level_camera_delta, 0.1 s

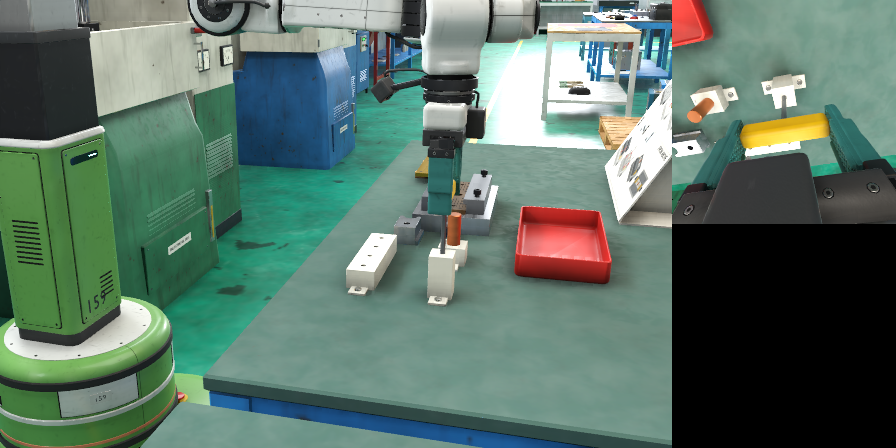R 139 258 906, 0 100 0, -27 0 -96, 83. Base. Camera 398, 0 31 95, 100 1 0

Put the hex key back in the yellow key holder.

R500515500500500500491 B500500500
